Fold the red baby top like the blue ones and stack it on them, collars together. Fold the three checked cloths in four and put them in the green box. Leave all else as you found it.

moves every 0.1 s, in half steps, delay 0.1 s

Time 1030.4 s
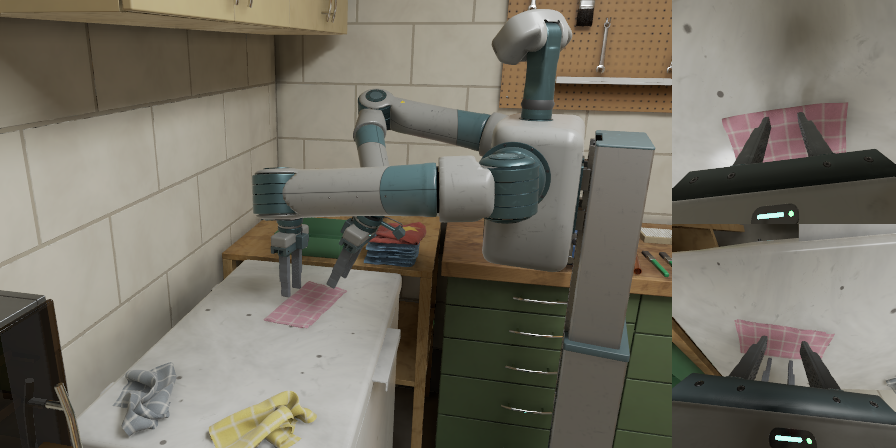C518 R502646584462591518459500409061e531542646 L471660598500600500540500591050e474569516

R500500500
hold
hold
hold
L500504500
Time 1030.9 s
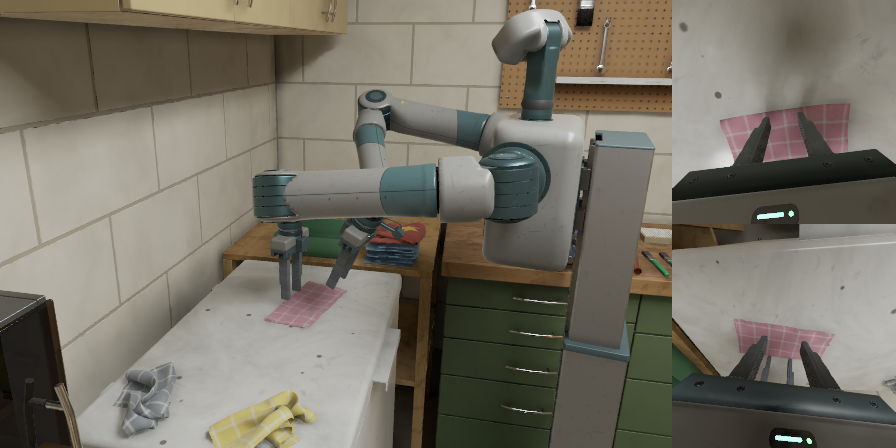C518 R501646584462591517459500409061e531543646 L471662598500600500541500591050e474570516

L498510502
L498514502
L498514502
L498510500
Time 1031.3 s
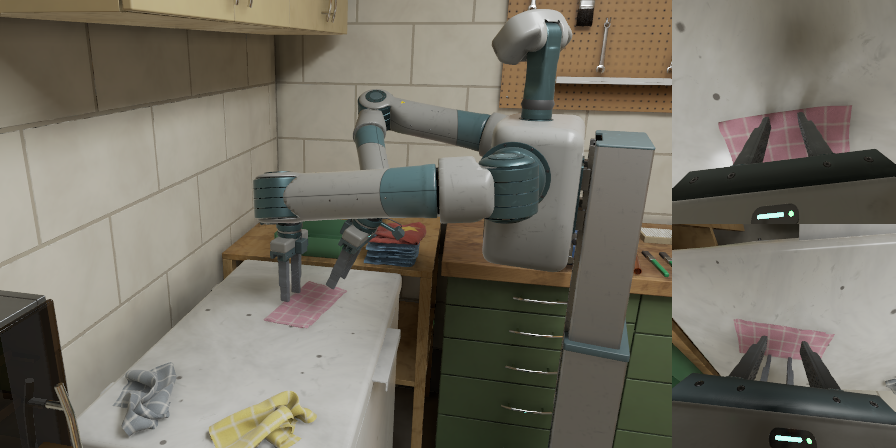C518 R501646584462591517459500409061e531543646 L471664598500600500541500591050e475571517

hold
hold
L502498500
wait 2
L502500500
L502506500
L502512500
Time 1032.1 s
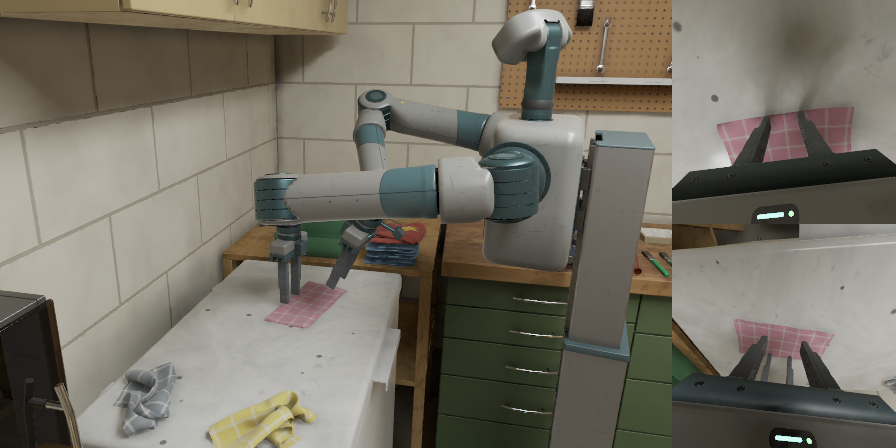C518 R501646584462591517459500409061e531543646 L470665598500600500541500591050e475572517

L502512500
L502510500500500500497
L502508500
L502508498500500500493
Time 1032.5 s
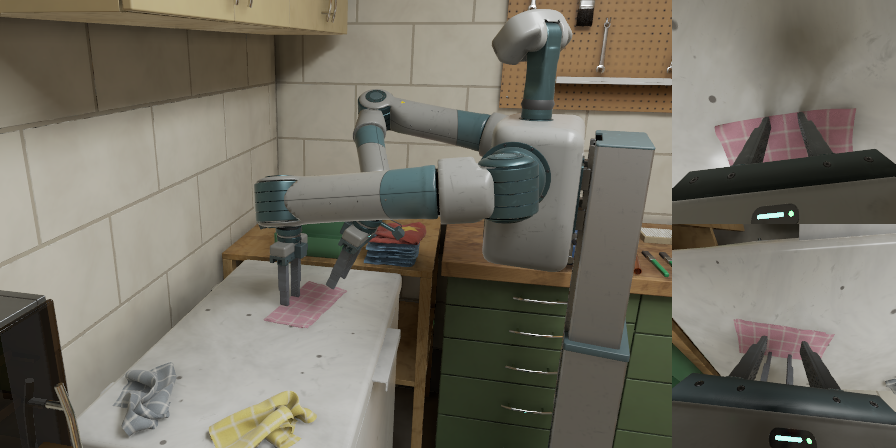C518 R501646584462591517459500409061e531543646 L470667598500600500541500591048e475574517

L502506498
hold
hold
L502506498500500500490
L502506498500500500490
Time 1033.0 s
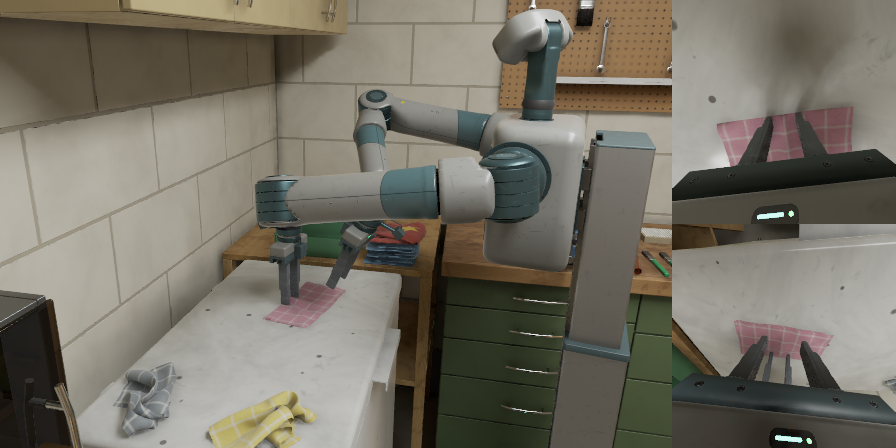C518 R502646584462591517459500409061e531543646 L470667598500600500540500591042e475574517

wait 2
L504504497500500500492
hold
L502506498
hold
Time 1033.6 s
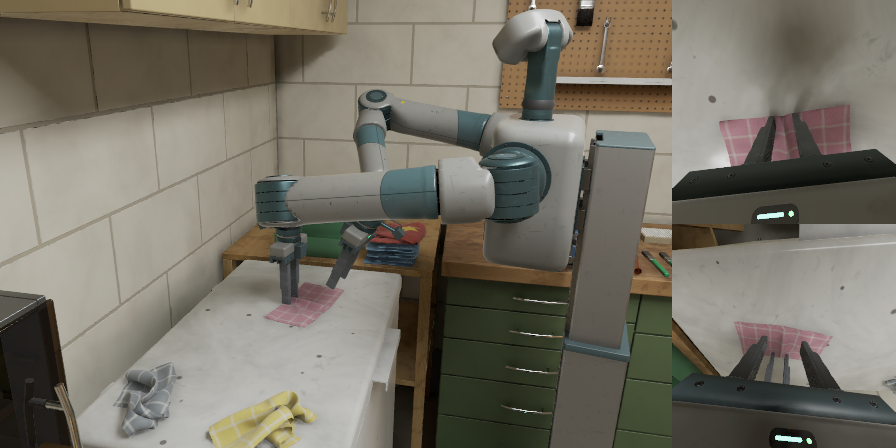C518 R502646584462591517459500409061e531543646 L470667598500600500540500591024e475574517

L502506500500500500490
L502504500500500500490
hold
L504506497
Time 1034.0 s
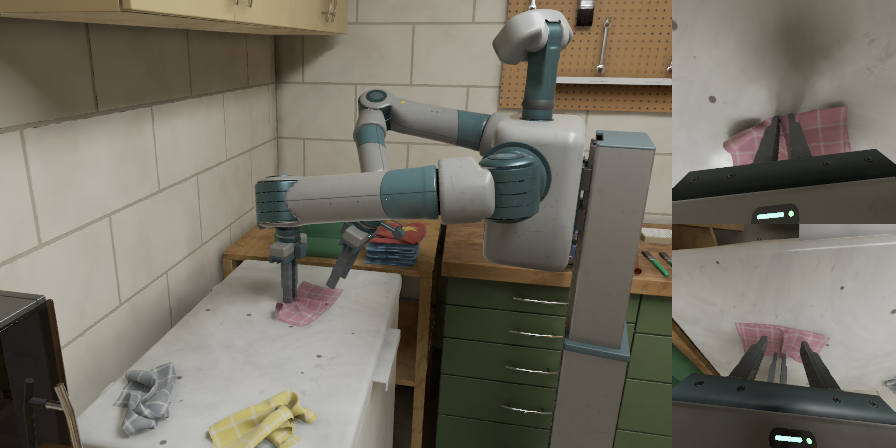C518 R502646584462591517459500409061e531543646 L470667598500600500540500592016e475574517

L504506497500500502493
hold
L504504497
hold
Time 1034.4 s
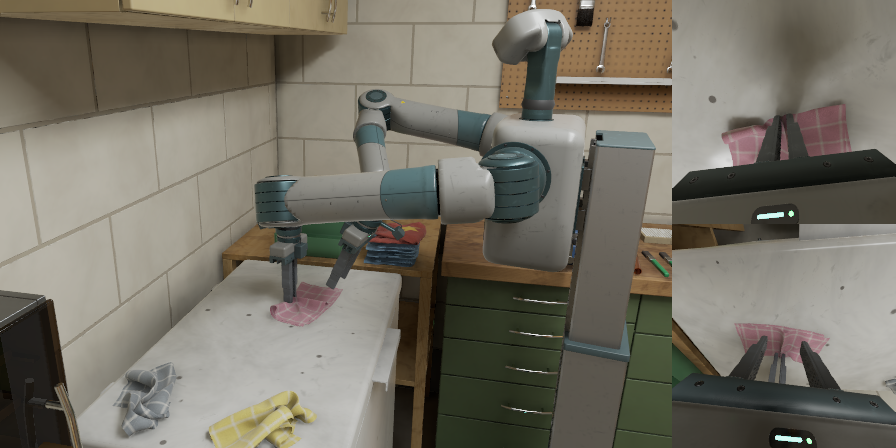C518 R501646584462591517459500409061e531543646 L470667598500600500540500591011e475574517

L502504498500500500495
L502506500
hold
hold
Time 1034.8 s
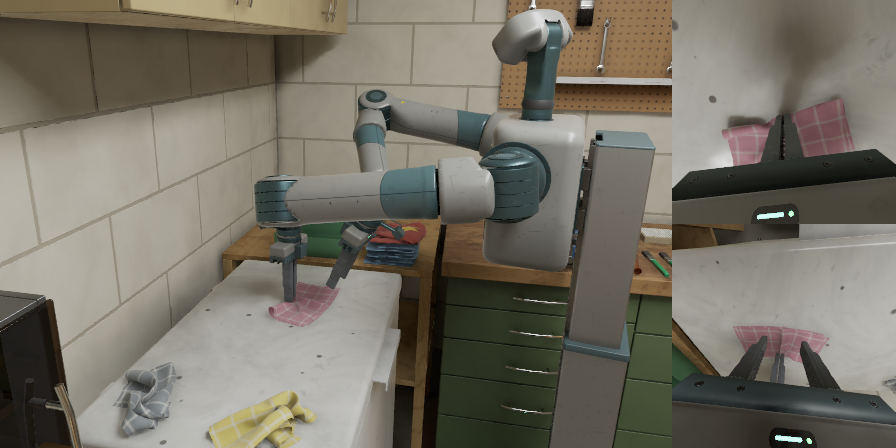C518 R502646584462591517459500409061e531543646 L470667598500600500540500591003e475574517

hold
hold
L504504497
hold
hold
L502506500
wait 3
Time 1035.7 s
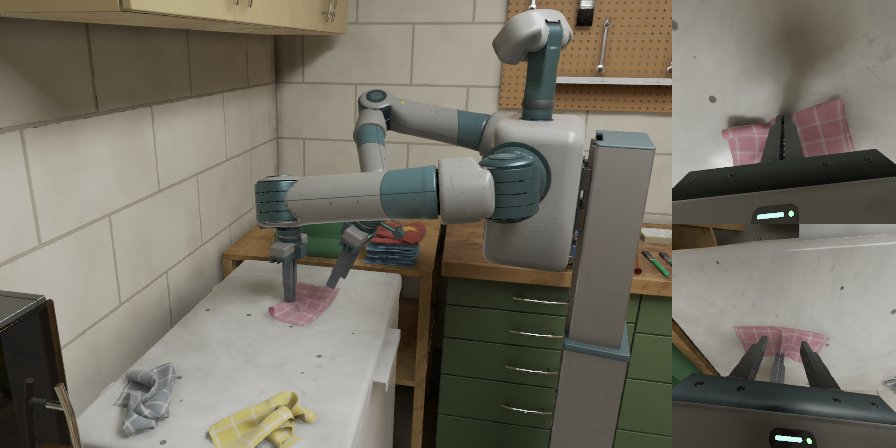C518 R502646584462591517459500409061e531543646 L470667598500600500540500591003e475574517

L504504499
hold
hold
L502506498
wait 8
L504504499
hold
L502506500
hold
hold
hold
hold
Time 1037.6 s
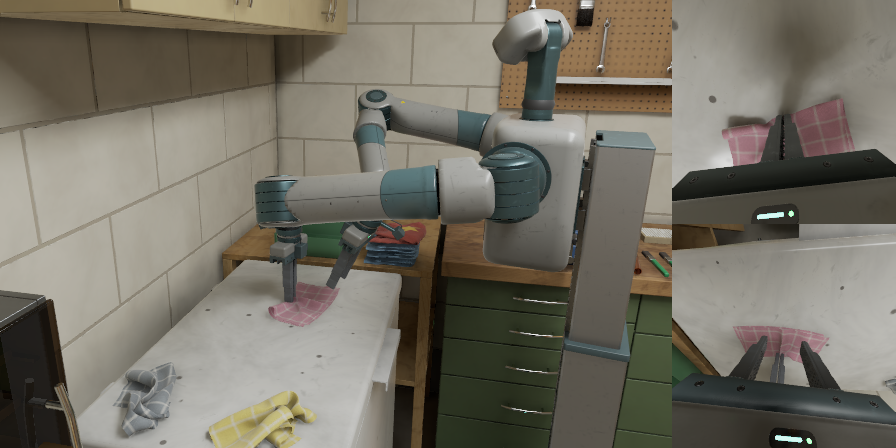C518 R501646584462591517459500409061e531543646 L470667598500600500540500591003e475574517

hold
hold
L504504497
hold
hold
L502506500
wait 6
L504504497
hold
hold
L502506500
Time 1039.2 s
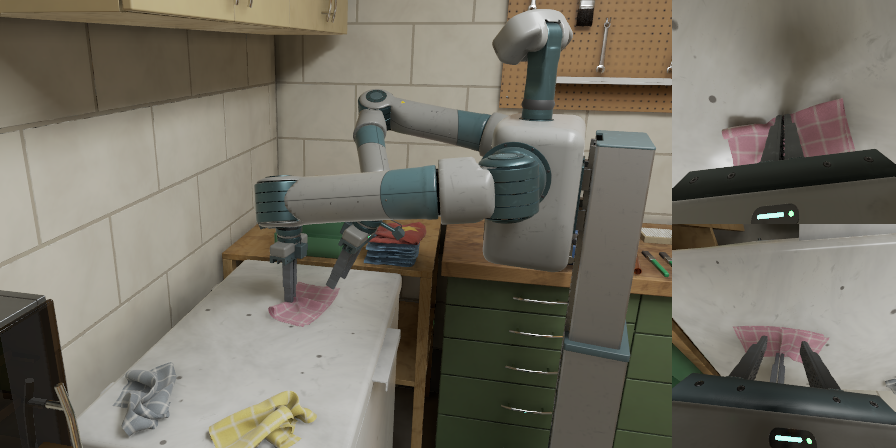C518 R501646584462591517459500409061e531543646 L470667598500600500540500591003e475574517

hold
hold
L504504499
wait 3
L504502497500500498500
L504498497
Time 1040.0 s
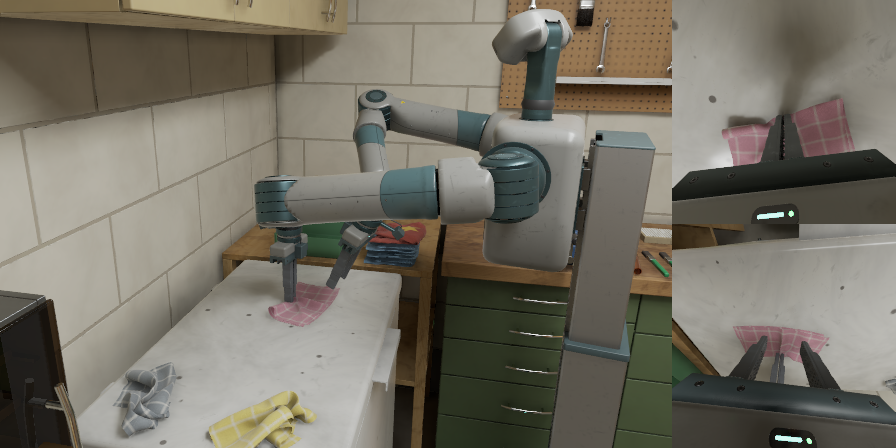C518 R501646584462591517459500409061e531543646 L470667598500600500540500591003e475574517

L504492497
L504486499500500498495
L506480499497500496500
L506476499
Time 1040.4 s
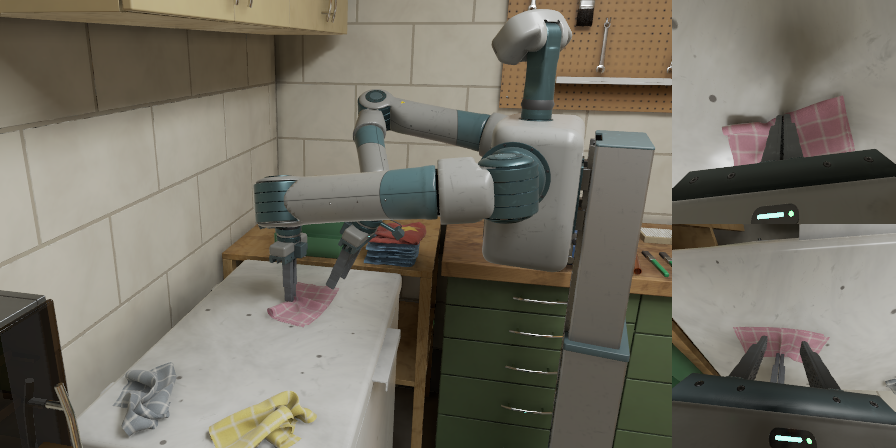C518 R501646584462591517459500409061e531543646 L471666598501600500540500591002e475573517

L506474499497500496500
L506474499499500496500
L506476497499500494500
L506476497
